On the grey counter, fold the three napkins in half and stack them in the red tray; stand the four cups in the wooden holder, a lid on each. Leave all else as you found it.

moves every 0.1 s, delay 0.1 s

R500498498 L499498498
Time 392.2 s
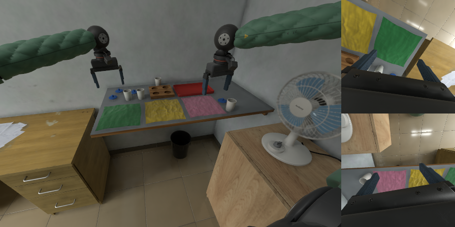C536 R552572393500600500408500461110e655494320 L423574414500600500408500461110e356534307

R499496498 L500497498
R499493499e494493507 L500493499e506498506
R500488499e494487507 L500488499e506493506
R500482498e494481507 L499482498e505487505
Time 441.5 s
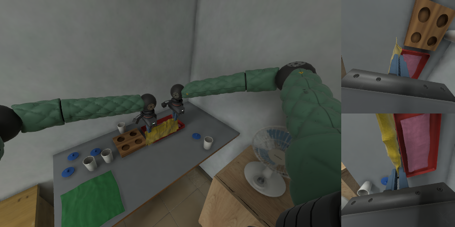C536 R508643435493599511442487580007e618547371 L468643405492599510442487581002e376562322

R496499532504500502500 L496500532504500502500
R493501534504500502500 L493501534504500502500e525505513
R492502536504500502500 L492502536504500502500e525504512
R490503537505500503500 L490502538505500503500
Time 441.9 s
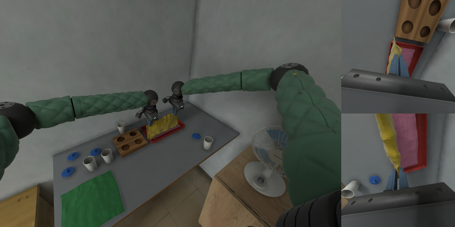C536 R506644450489598515442482579007e612549375 L467644421489598515443481580002e384563326

R490503537505500503500e471512513 L489503538505500503500
R488502537505500503500e469512513 L488503537505500503500
R488502535504500503500e466514514 L487503534505500503500
R487504533504500503500 L487503533504500503500
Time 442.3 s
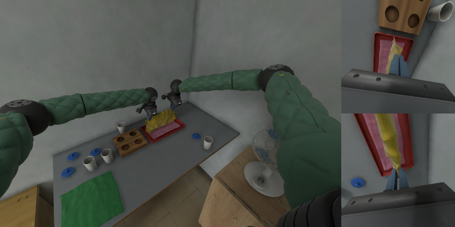C536 R502646466485597521443474578007e603552378 L462646437485597521443474578002e392564329

R488503531505500502500 L487504531504500503500
R490503526504500502500 L488503526504500502500
R490502521503500502500 L490502522504500502500
R492500516 L492501516503500502500
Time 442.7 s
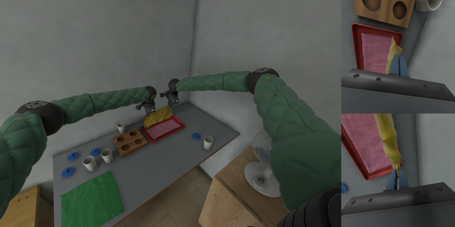C536 R497649480482595525444469577007e594556381 L457648450482595526444468577002e399567332

R494500510502500501500 L494500510e523508506
R497499504 L496499504
hold
R499497498501500500500 L499499498501500500500
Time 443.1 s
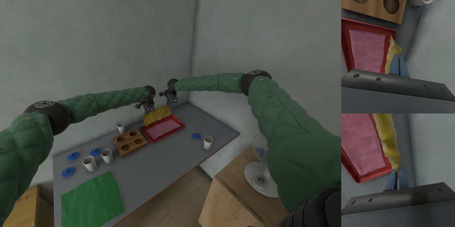C536 R495650484480594527445466576007e592557381 L455649455480594527445466576002e402567332

L499498498
hold
hold
R500498499
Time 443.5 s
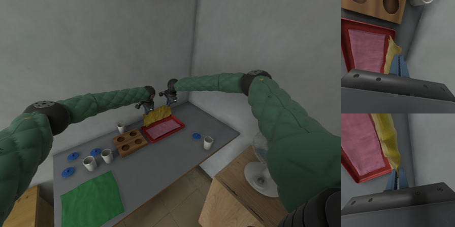C536 R495649484480594528445466576007e592557382 L455649455480594528445466576002e401567332

L500498498
hold
hold
hold
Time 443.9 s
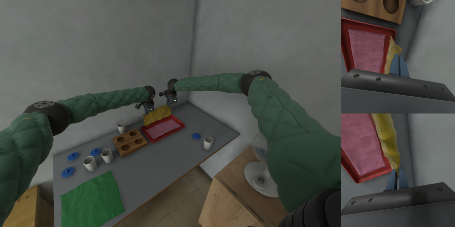C536 R495650484480594528445466576007e592557381 L455649455480594528445466576002e401567332

hold
R498501500 L498502500
R497505502 L496505502
R497507503 L496507502
R498507502 L497507501
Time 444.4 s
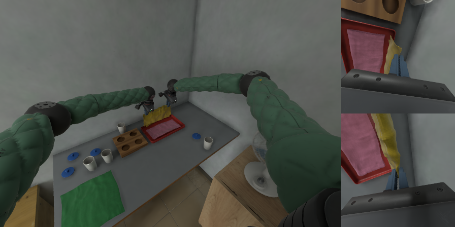C536 R494651486480594528445466576007e590559382 L454651456480594528445466576002e402569333

R501506497 L500506497
R504504492 L503504493
R507503489 L506503489
R507503488 L507504488
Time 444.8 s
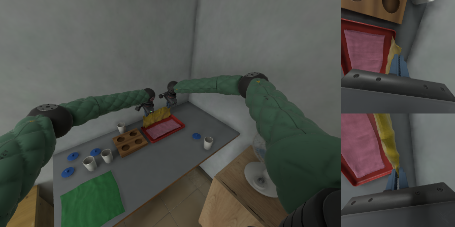C536 R495655484480594528444466576007e592560381 L455655455480594528445466576002e402570332

R507504488 L507506488
R507506489 L506507488500500501500
R507508488501500500500 L507508488501500501500
R507509487501500501500 L508508488
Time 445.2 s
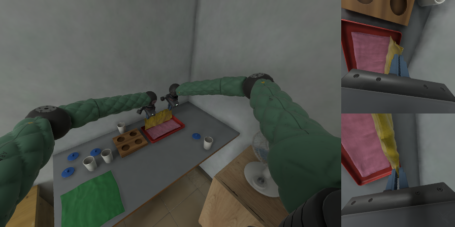C536 R498658480480594528445466576007e596561380 L458658451479594528445465576002e400572332

R508509487501500501500e500508500 L508509487501500501500e511509502
R509509487 L508510486
R508510486501500500500 L508511486501500501500
R509513486501500501500 L508513485
